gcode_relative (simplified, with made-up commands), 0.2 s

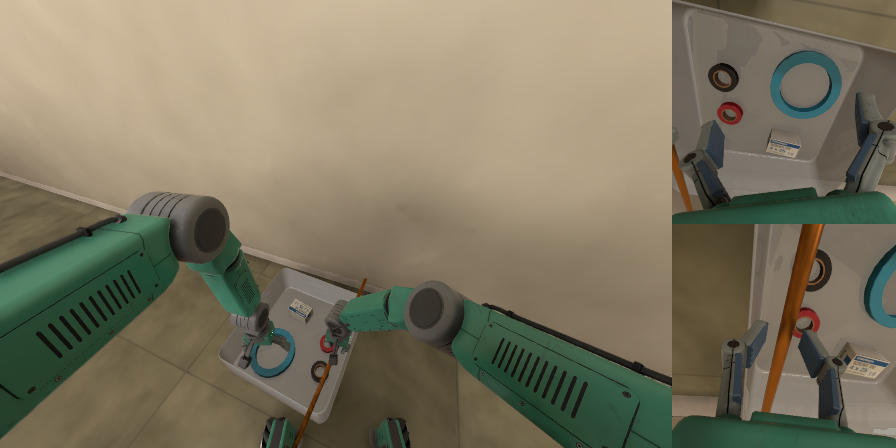R 447 -4 184, 1 5 -100, 42 91 5, 35. L 418 222 251, 0 0 -100, 0 100 0, 116. Base. Head 0 40. Camera 128 1 1023, 76 0 -65, 0 -100 0

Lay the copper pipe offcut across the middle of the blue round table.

T1 G91 G1 X0.0 Y0.0 Z-7.7
